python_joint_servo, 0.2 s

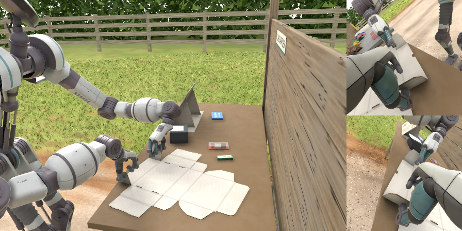R joints 50 47 -62 120 54 -51 -5, 509 -35 42, 2 6 -100, 41 91 7, 29, tips 24 24 134, 25 92 135, 9 54 93. L joints 47 33 -31 89 83 -96 -82, 610 173 41, -2 -7 -100, 40 91 -7, 29, tips 24 -24 134, 24 -92 135, 9 -55 93. Torso joints 518. Base. Camera 864 -1166 758, -11 93 -34, 99 11 -3
right.servo_j([0.876, 0.824, -1.079, 2.090, 0.935, -0.892, -0.083])
right.gripper.move(0.029)
right.move_thumb(0.024, 0.024, 0.134)
right.move_index(0.025, 0.092, 0.135)
right.move_middle(0.009, 0.054, 0.093)
left.servo_j([0.823, 0.570, -0.542, 1.556, 1.450, -1.672, -1.435])
left.gripper.move(0.029)
left.move_thumb(0.024, -0.024, 0.134)
left.move_index(0.024, -0.092, 0.135)
left.move_middle(0.009, -0.055, 0.093)
torso.move(0.518)
base.move(0.000, 0.000, 0.000)

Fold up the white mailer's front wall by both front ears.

right.servo_j([0.896, 0.852, -1.090, 2.075, 1.021, -0.871, -0.180])
right.move_thumb(0.024, 0.023, 0.134)
left.servo_j([0.787, 0.577, -0.529, 1.610, 1.441, -1.641, -1.365])
left.gripper.move(0.028)
left.move_thumb(0.024, -0.025, 0.133)
left.move_middle(0.008, -0.055, 0.093)
